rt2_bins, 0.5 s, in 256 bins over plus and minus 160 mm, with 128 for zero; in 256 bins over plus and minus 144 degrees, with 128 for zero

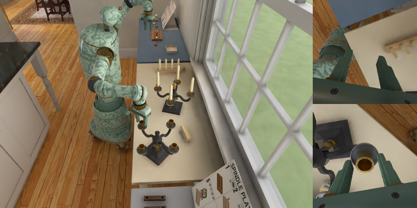R 325 -713 182, 3 -2 -100, -76 65 -4, 44. L 409 216 337, 0 0 -100, 82 -58 0, 44. Base. Camera 346 -1482 1023, 6 73 -68, 100 -8 0

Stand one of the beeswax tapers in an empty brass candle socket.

0 127 129 168 128 128 128 153 128 128 128 128 128 128 153 128 128 128
